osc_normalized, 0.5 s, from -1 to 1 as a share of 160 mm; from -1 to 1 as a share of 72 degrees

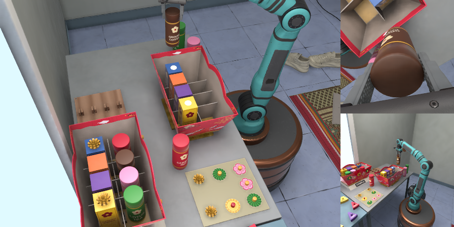R 427 -254 344, -1 -1 -100, 72 -70 0, 61. Base. Camera 1160 734 1188, -38 -51 -77, -81 59 1

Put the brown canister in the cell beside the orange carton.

[0.025, 0.765, -0.040, -0.002, 0.000, -0.054, 0.06, 0.000, 0.000, 0.000]
